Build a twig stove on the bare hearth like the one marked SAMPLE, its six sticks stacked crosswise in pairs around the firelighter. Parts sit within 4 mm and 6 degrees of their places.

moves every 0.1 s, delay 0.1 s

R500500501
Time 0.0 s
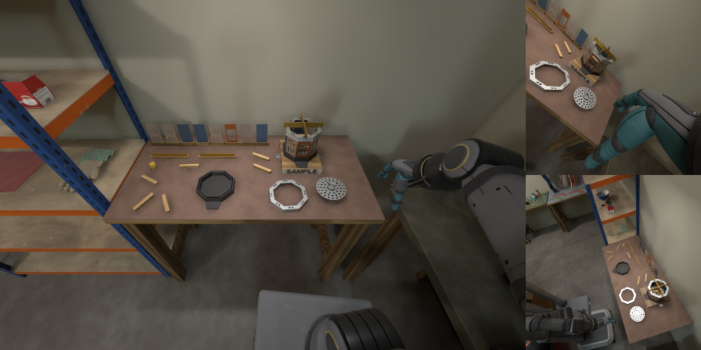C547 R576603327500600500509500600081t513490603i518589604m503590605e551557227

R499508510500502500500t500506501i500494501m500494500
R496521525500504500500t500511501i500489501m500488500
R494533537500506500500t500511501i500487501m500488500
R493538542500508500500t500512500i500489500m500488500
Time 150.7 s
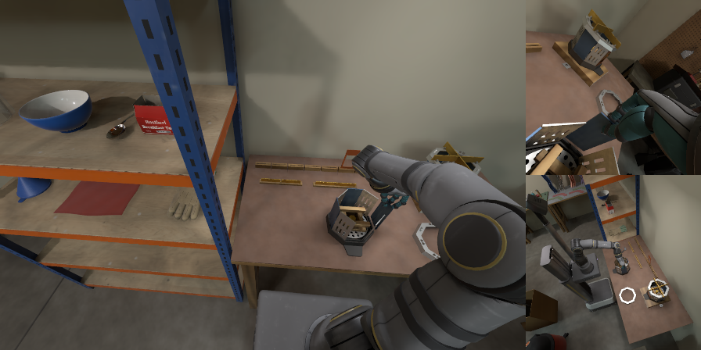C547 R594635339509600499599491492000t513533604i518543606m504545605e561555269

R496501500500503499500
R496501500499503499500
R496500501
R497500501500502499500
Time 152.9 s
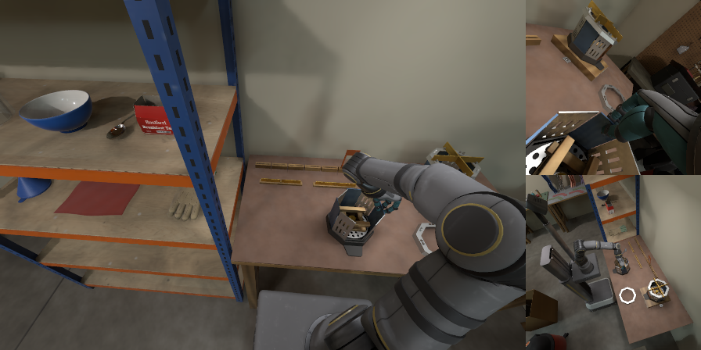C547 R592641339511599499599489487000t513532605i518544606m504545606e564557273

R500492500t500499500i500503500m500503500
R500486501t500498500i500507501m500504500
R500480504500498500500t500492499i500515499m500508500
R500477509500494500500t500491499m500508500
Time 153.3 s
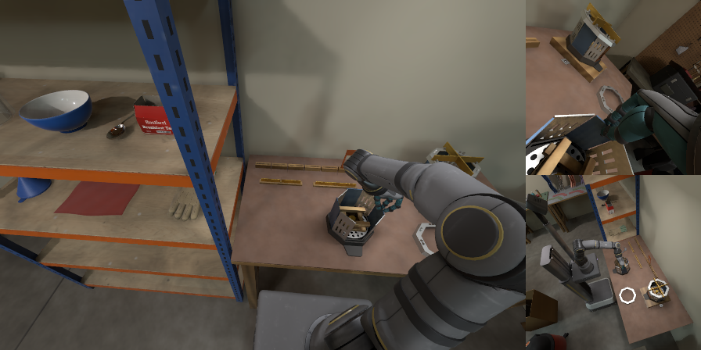C547 R592638339511599499599489487005t512529605i517545606m504549605e563556272

R500480521499484500500t500495500i500509499
R500485533499475500500i500503500
R500492543500469500500i500499500
R499496546500468501500e512507507
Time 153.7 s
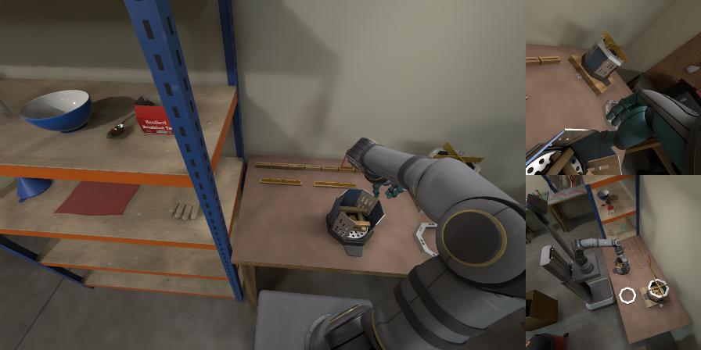C547 R592631350510599501598490515020t512523605i518556606m504556605e563556271

R499499547500467501500
R499500547500467500500
R500500548501467500500
R500500548501467500500
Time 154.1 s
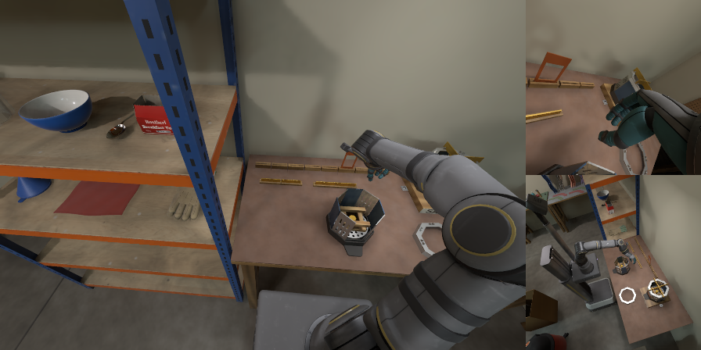C547 R591630365509600503586490549020t512523605i518555605m504556606e568559274

R500500548501467501500
R499501547501467501500
R499501547501467501500
R499500548501467500500
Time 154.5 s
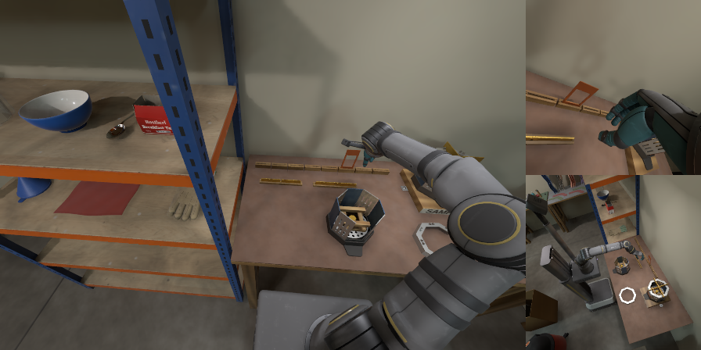C547 R591630383506600506559491580020t512523605i518555605m504556606e578567280

R500501548501467500500
R499503547501468500500
R499511541501473501500
R499518534501480501500
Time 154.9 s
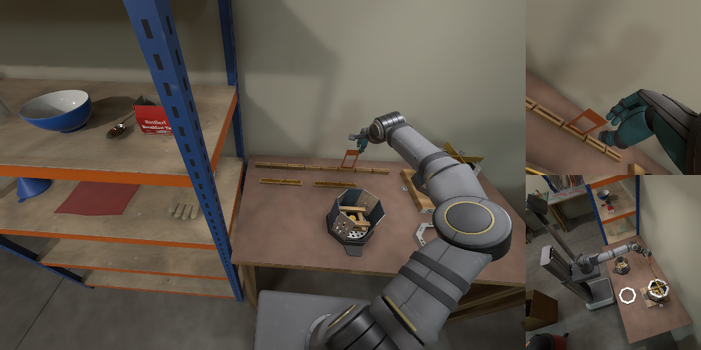C547 R590630400503600508522491597020t512523605i518555605m504556606e586583290

R500516521500489500500
hold
hold
R500500499501500500500
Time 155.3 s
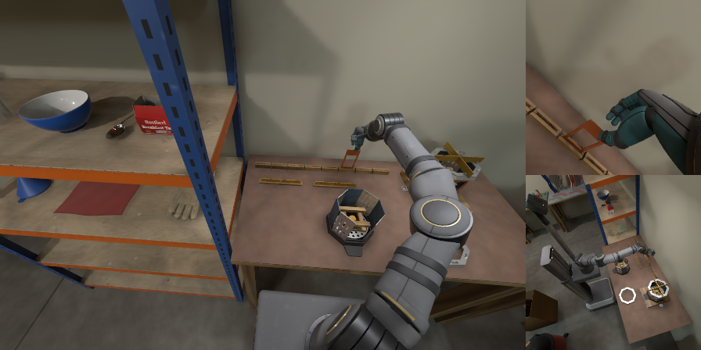C547 R590635407501600508508492599020t512523605i518555605m504556606e584594299

hold
R500500500
R500501500t500504500i500497500m500497500
R500509500t500506500i500495500m500494500
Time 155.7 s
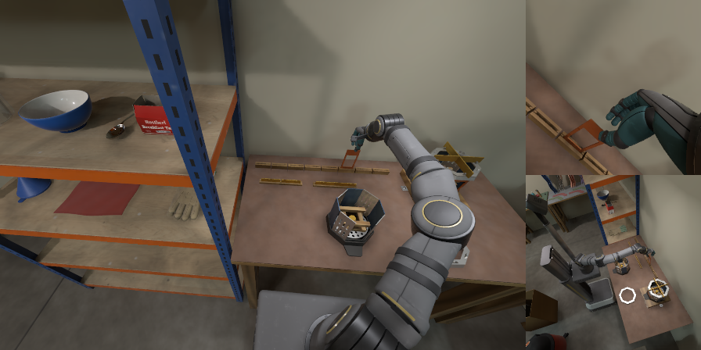C547 R590635407501600509508491599020t512523605i518555605m504556606e585594299

R499516499500499501500t500506500i500495500
R499519499t500506500i500495500m500494500
R500516500t500505500i500495500m500494500
R500509500t500505500i500495500m500494500
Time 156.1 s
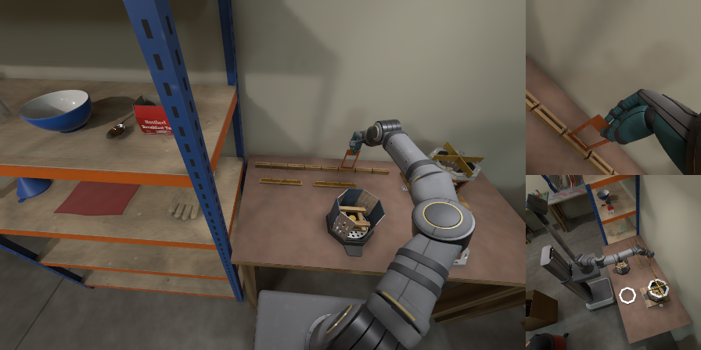C547 R590641407500600509507491599006t513530605i518549605m504549606e586595299

R500504500t500506500i500494500m500494500
Rt500503499i500496500m500499499
Rt501505497i500497498m500498498
Rt501509496i500496497m500497497
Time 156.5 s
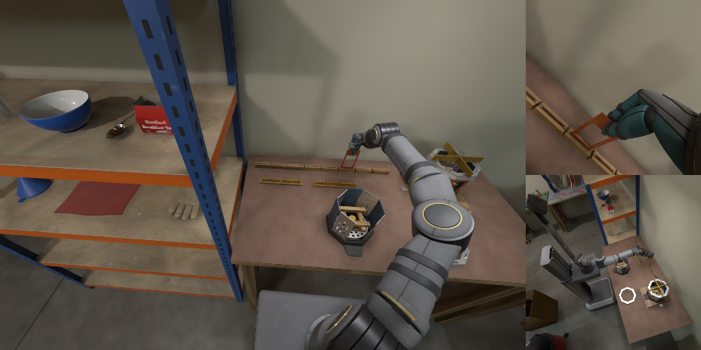C547 R590642407500600509507491599000t513533605i518545606m503545605e586596299

Rt501511496i499495497m500496498
hold
hold
R500492500t501508497i500495498
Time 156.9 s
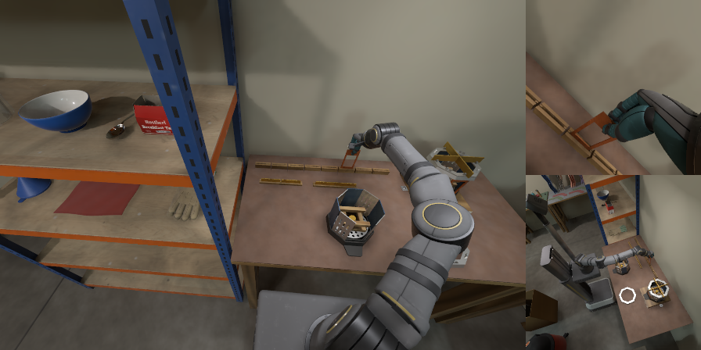C547 R590643407500600509507491599000t512535604i517545605m503545605e586596299

R500484499
R500477496t501507498i500496499
R500474490m500497499
R499477476t501506498
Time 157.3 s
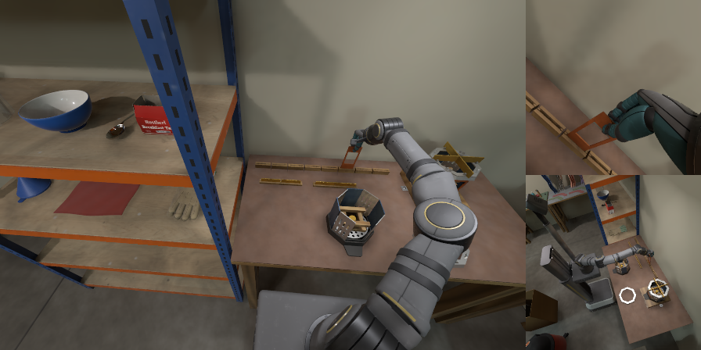C547 R590637406500600509507491599000t513534604i517545605m503545605e586594298

R500482462
R499490451
R499495451i500496498
R498499465499500500500
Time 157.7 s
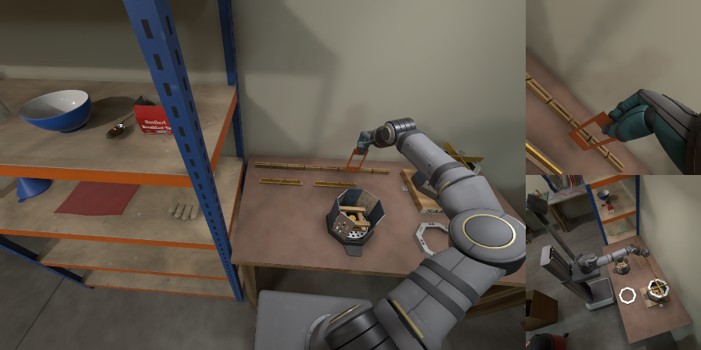C547 R590631390501600510507490599000t513534604i517545605m503544605e592583281

Rt500506498
Ri500497499
R500501500
hold
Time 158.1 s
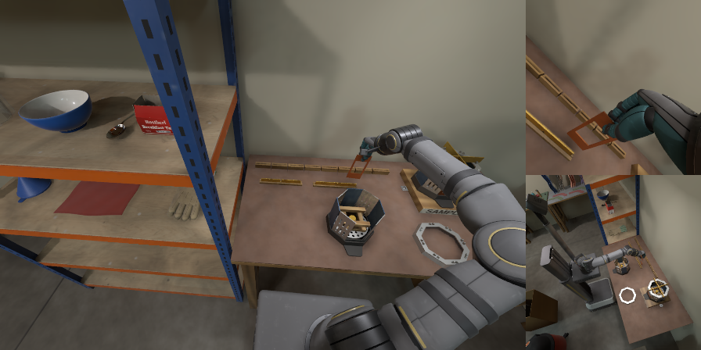C547 R589631386501600509507491599000t513534604i518545605m503544605e593581278

B499501500
B495508500
B487520500
B480530500
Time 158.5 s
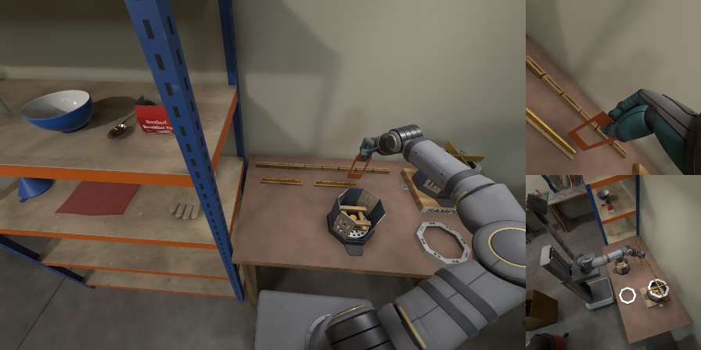C547 R589632386500600509507491599000t513534604i518545605m503544605e591581277

B479532500
B484526500
B492513500
hold
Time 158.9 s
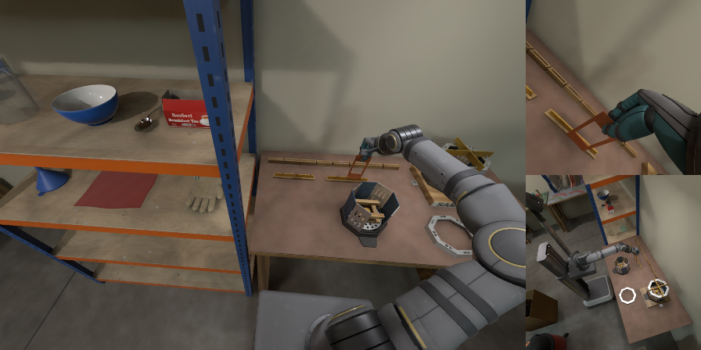C547 R590631386501600509507491599000t513534604i518545605m503544605e594581279

hold
hold
hold
hold
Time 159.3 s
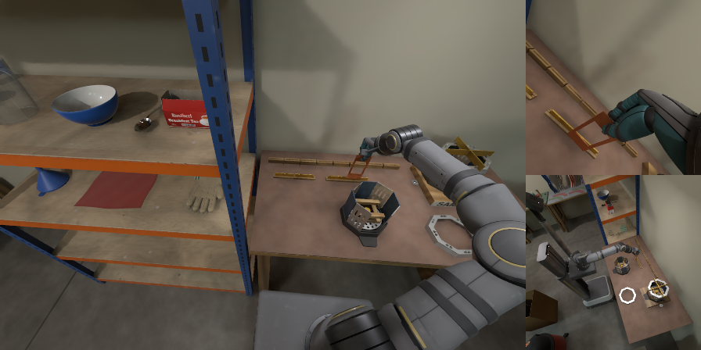C547 R590631386501600509507491599000t513534604i518545605m503544605e593581278

hold
R500478498
R500456494
R500442485
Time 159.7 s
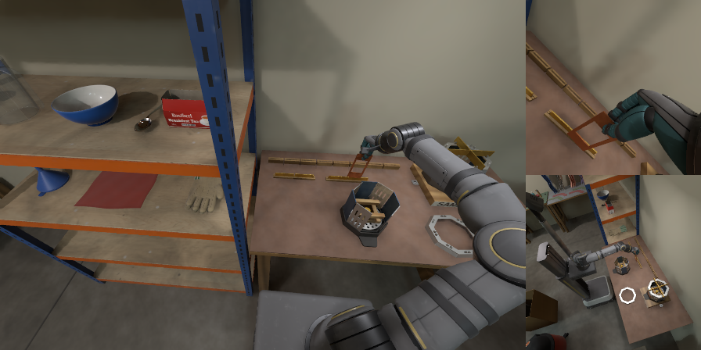C547 R589627386501600509507491599000t513534604i518545605m503544605e592581277

R500444476
R499451466
R499459457
R499469449e498488453
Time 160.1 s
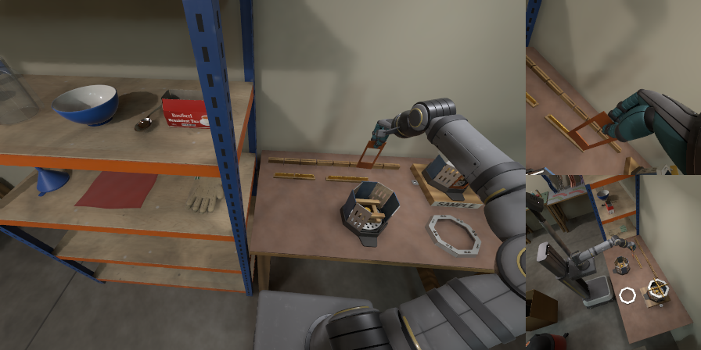C547 R589607376501600509508491599000t513534604i518545605m503544605e590574270

R499477444e499493449
R499483442e499499446
R499488440e498503445
R499494439e498510444
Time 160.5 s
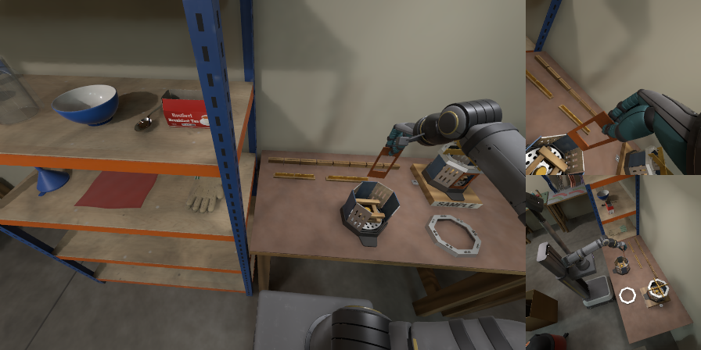C547 R589598356501600510507490599000t513534604i518545605m503544605e589570251

R499501439e497516445
R499513443e496522448
R499526450e495526452
R499541462e494525460
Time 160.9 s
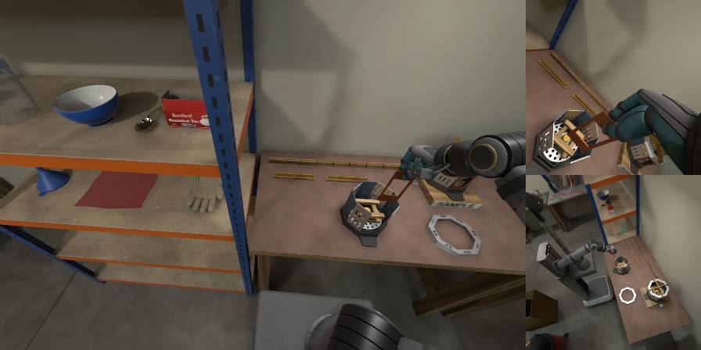C547 R588600334501600510508490599000t513534604i518545605m503544605e588575230

R499552474e494522469
R499558485498500501500e496517479
R500558492e498512487
R500550496e499507493
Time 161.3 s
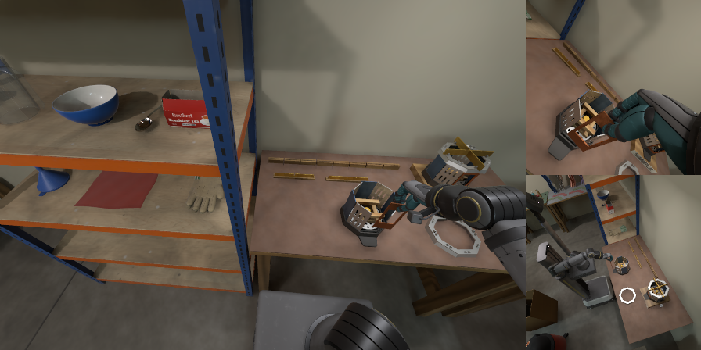C547 R588619324501600509508491599000t513534604i518545605m503544605e586584217

R500540498
R500527499
R500517501
R500508501
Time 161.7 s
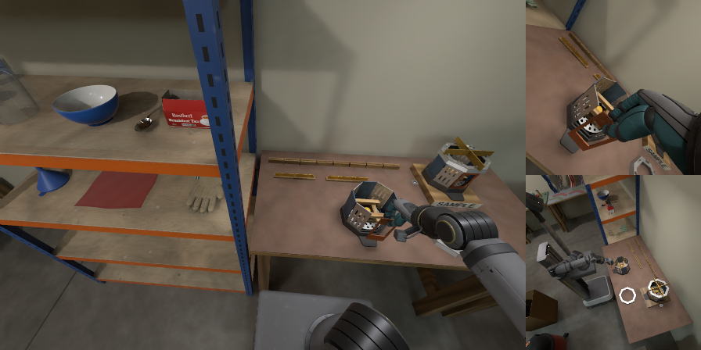C547 R588633323500600508508492599000t513534604i518545605m503544605e585586215

R500503501
hold
hold
hold
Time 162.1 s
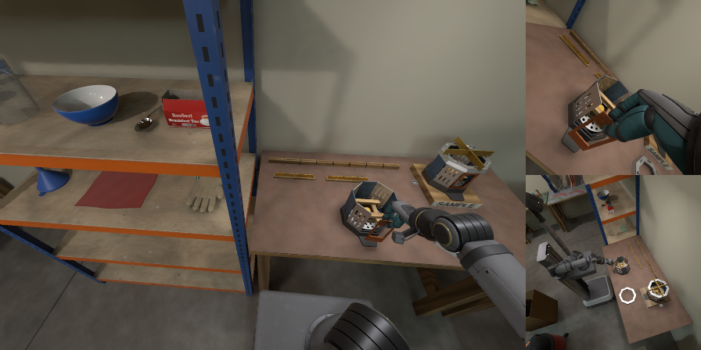C547 R588635323500600508508492599000t513534604i518545605m503544605e585585215

hold
R500500502
hold
hold
R500500501
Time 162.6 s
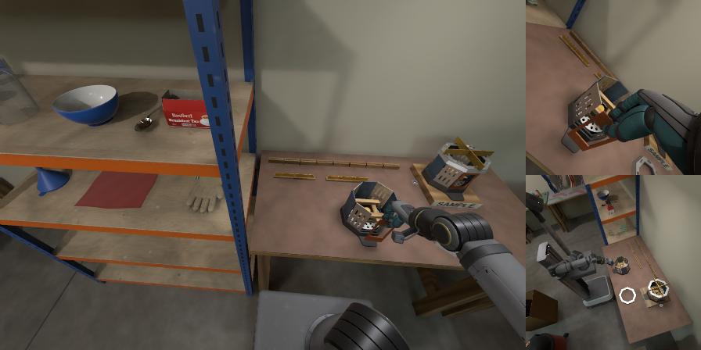C547 R588635324500600508508492599000t513534604i518545605m503544605e585585216

hold
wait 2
R500500503500499500500
R500500504
R500500506500498499500
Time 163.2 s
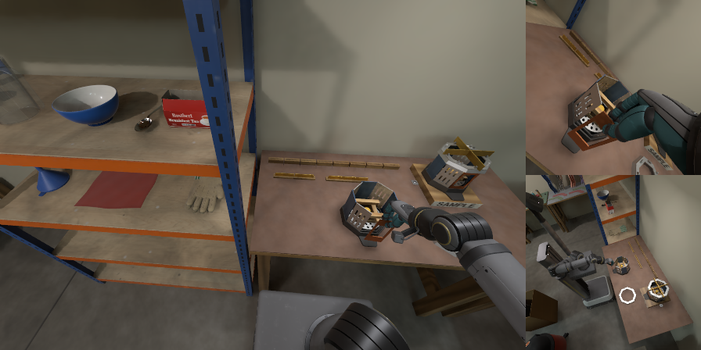C547 R588635324500600508507492599000t513534604i518545605m503544605e585585216

R500500506
R500501507
R500501507500499500500
R501501507500498500500
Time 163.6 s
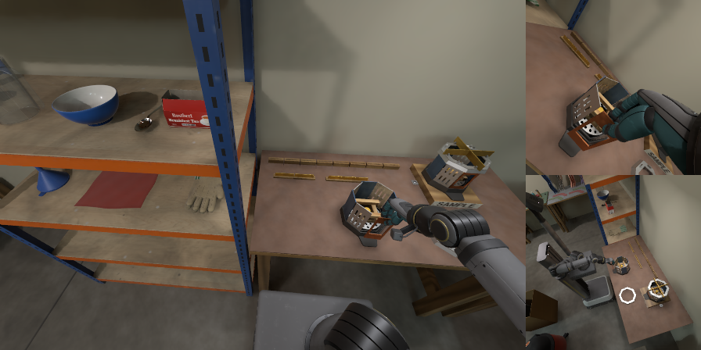C547 R588635326501600508505492600000t513534604i518545605m503544605e587584218

R501500507500498499500
R500500507500498499500
R500500507
R500500507500498500500
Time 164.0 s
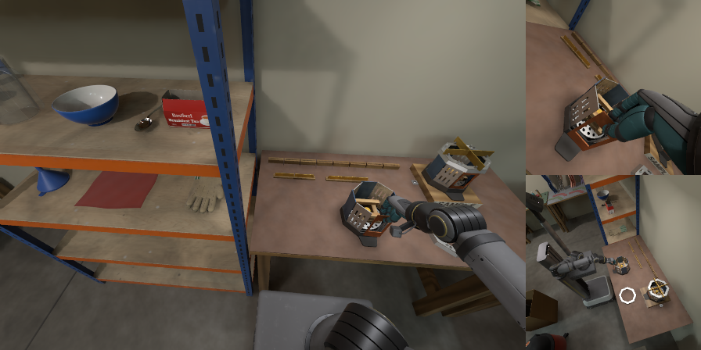C547 R588635328502600508503492600000t513534604i518545605m503544605e588584220

R500500507
R500500507500498499500t499506498
R500500506e504501506
R501500506
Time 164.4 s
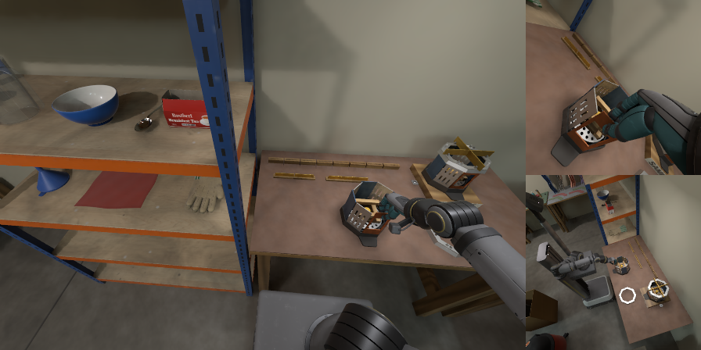C547 R588635330502600508501492600000t513534604i518545605m503544605e589583223

R500500505500499500500
R500500504
R500502503
R500504502
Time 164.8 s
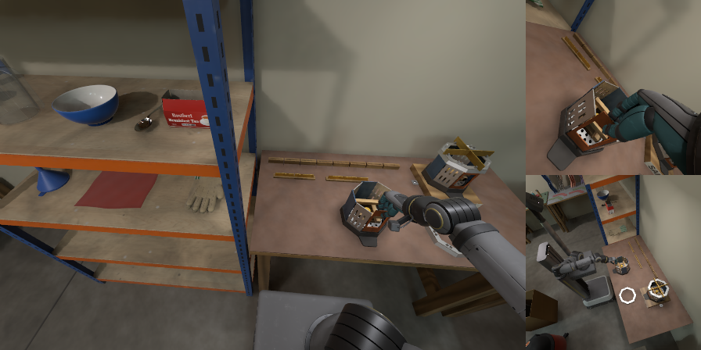C547 R588635332502600508499492600000t512534604i518545605m503544605e591583224

R500505501
R500506501
R500506501
R500507501
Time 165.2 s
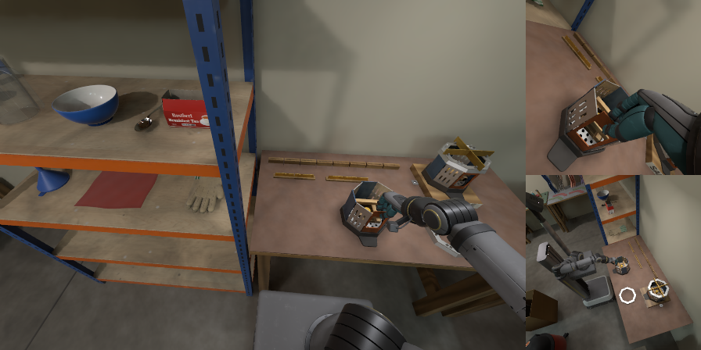C547 R588637332502600508500492600000t512534604i518545605m503544605e591583225

R500506501
R500506500
R500506500
R500507500
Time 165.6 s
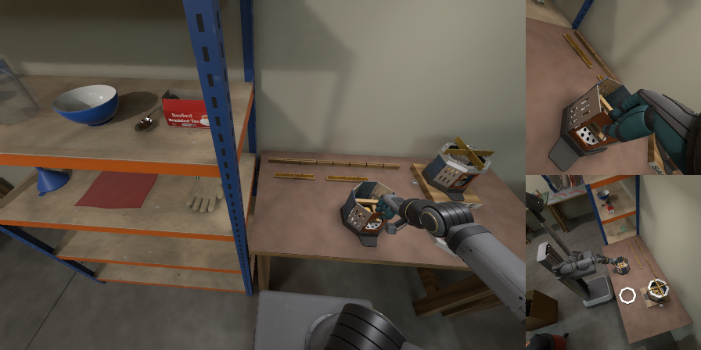C547 R588640332502600508499492600000t512534604i518545605m503544605e591583225

R500505501
hold
R500501501
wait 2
Rt500503499i500498499m500499499
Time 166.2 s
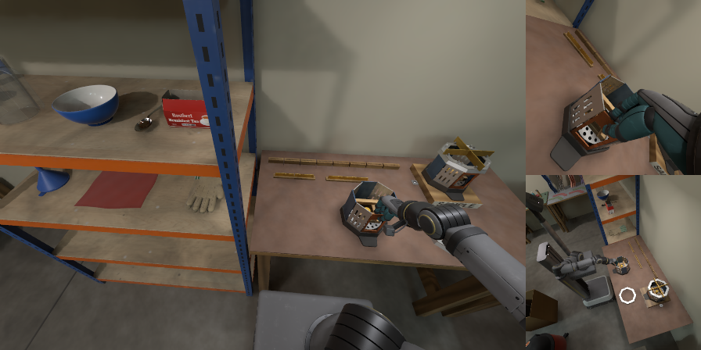C547 R588641332502600508499492600000t512534604i518545605m503544605e591583226

R500500501t500499500i500499500m500499500
R500498501i500501500m500501500
R500496501t500498500i500502500m500502500
R500492500t500498500i500503500m500503500
R501486500t500497500i500503500m500503500
R504481501500502500500t500492500i500508500m500509500e500502497
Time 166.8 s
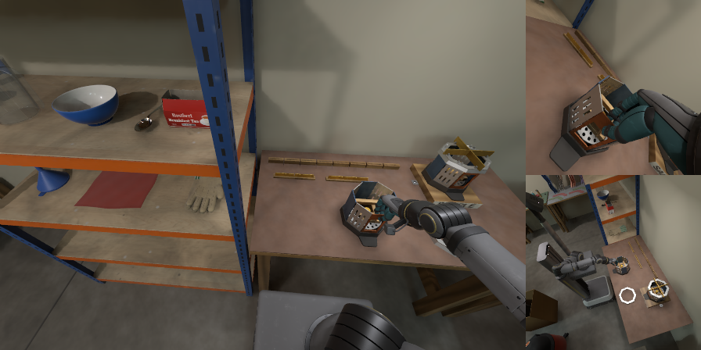C547 R588640332502600508499492600003t512532604i518547605m503546605e591583225

R510478501499505500500t500487500i500513500m500513500
R527482501499512501500t501483500i500517500m500516500
R543489501499519501500t501482500i500518500m501518500
R555497501499525501500t500481500i500518500m501518500e492484508
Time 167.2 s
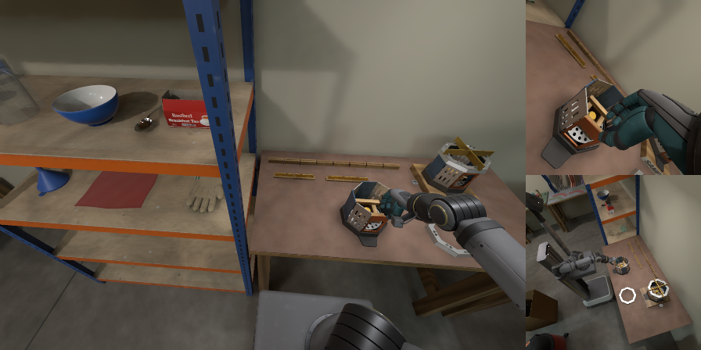C547 R592633332502600507506493600027t512520605i518560605m503559605e590582225

R558503501499527501500t500481500i500518500m500519500e494483514
R559510501498528501500i500512500m500513500e497483519
R559515501498528501500
R558519501499528501500
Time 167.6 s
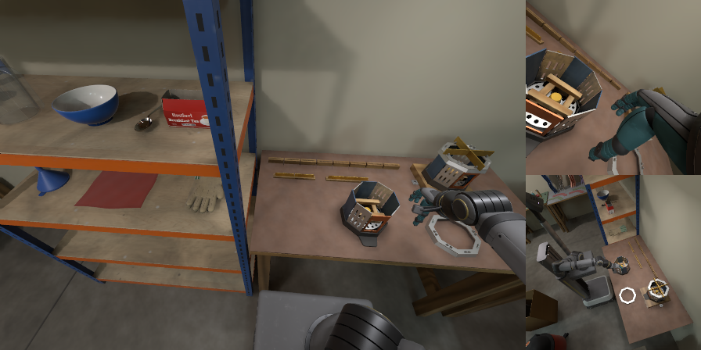C547 R613633332502600505538495592072t512497605i518582606m503581606e588576229

R557522501499528501500
R556525501499528501500e509499532
R555527500498528500500e514506533
R554529500498527500500
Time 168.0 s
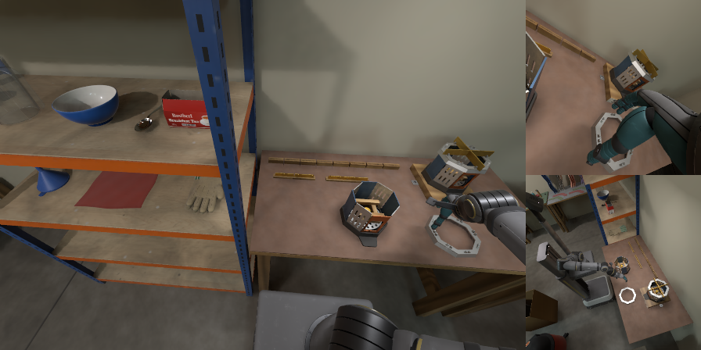C547 R637642332500600502571498570076t513495605i518584605m503583606e592574243

R552529501499527500500
R548529501499522500500
R541525501499516500500
R526517500499509499500
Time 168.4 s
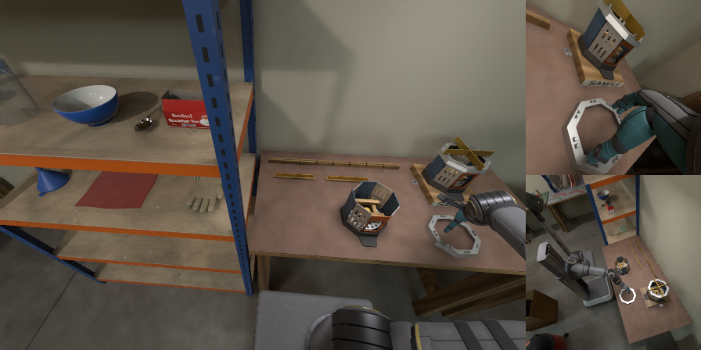C547 R655653332499600500590501545076t513495605i518584605m503584606e598582253

hold
hold
hold
R500508500
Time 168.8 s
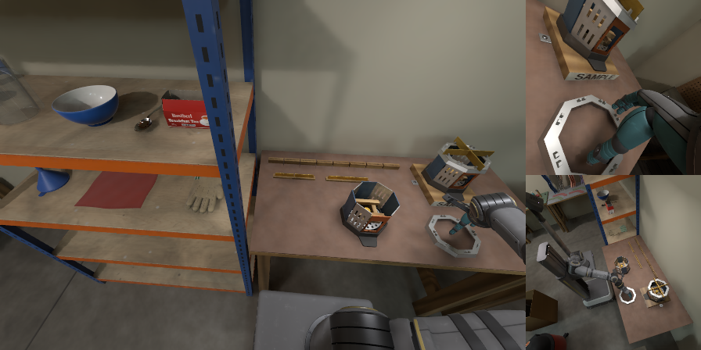C547 R660656332500600500592500540076t513495605i518584605m503584606e599584255

R499516500500501500500
R499522500
R499521500
R499518500
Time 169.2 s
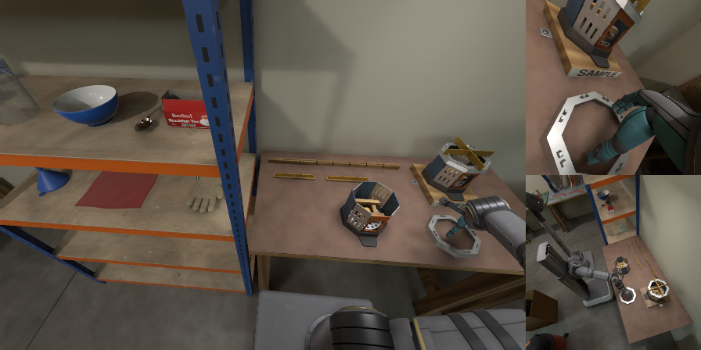C547 R660661332500600500592500539076t513495605i518584605m503584606e600585256

R499514501
hold
hold
hold
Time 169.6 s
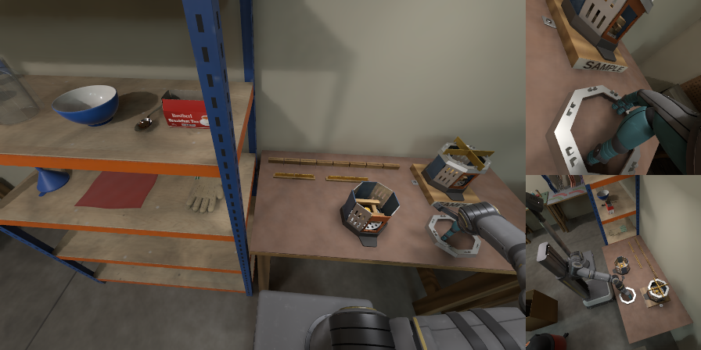C547 R660666332500600500592500539076t513495605i518584605m503584606e601587257

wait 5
Rt499493498i500506498m500506499
R500500500t499489496
Rt499489496i500505498m500506499
Rt499492497i501505498m500506499
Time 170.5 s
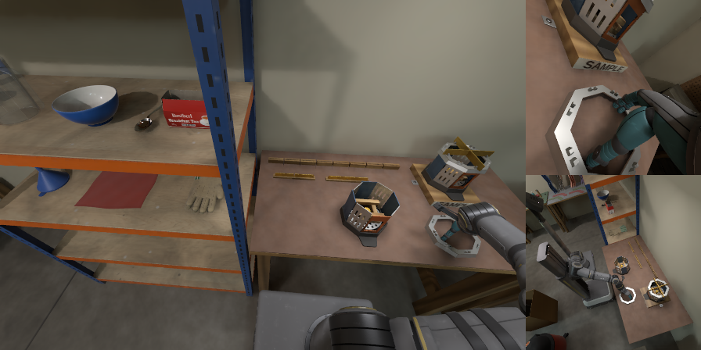C547 R660666332500600500592500539081t512488602i518589604m503589605e601587257

Rt498493497i501505498m500506499
Rt498493497i500505498
Rt498492496i500505498
Rt499491496
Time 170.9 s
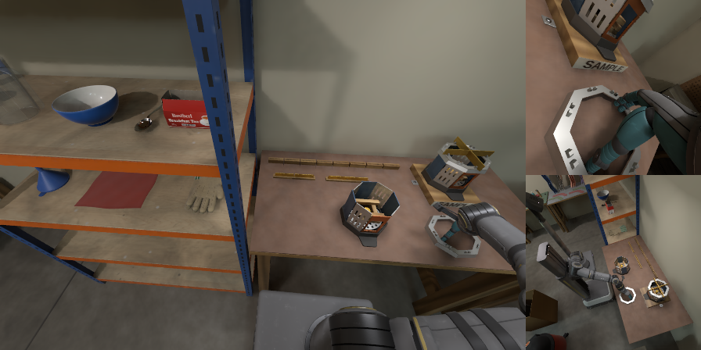C547 R660666332500600500592500539081t510488602i518591603m503590605e601587257

Rt500490496i501505498m501506499
Rt502489496
Rt503491496i502505498
hold
hold
